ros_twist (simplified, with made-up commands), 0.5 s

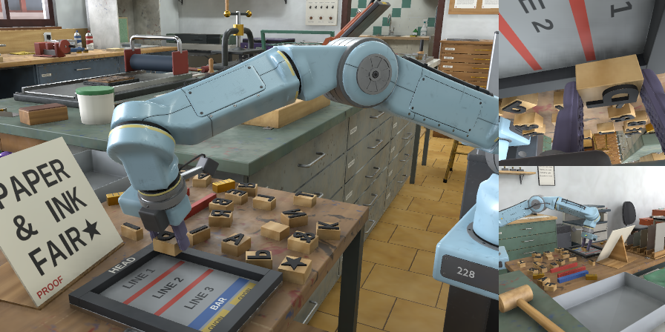R 586 -373 54, -35 -5 -94, 19 -98 -1, 41. Base. Camera 1044 132 388, -74 -60 -30, -63 78 0

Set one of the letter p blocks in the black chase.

twist: {linear: {x: -0.001, y: 0.003, z: -0.027}, angular: {x: -0.01, y: 0.01, z: -0.01}}
gripper: {position: 0.035}
cmd_vel: {linear: {x: 0.000, y: 0.000}, angular: {z: 0.000}}
